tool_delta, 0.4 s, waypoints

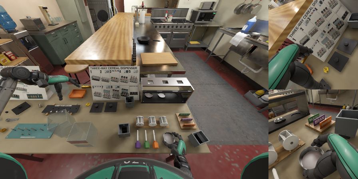R 229 642 182, -32 70 64, 86 -6 50, 66, tips 15 7 125, 24 88 125, 7 87 125, -10 40 59, -21 40 54. L -386 392 367, -1 100 1, -43 0 -90, 96, tips 15 12 123, 21 -106 124, 4 -106 125, -13 -107 122, -28 -104 102. Base. Head 0 45. Camera 1458, 0 71 70, 100 0 0

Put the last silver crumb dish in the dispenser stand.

R508499492500500500485t501511500i500493500m500494499r499502497l499503497 L500500500 B500500500 E500500
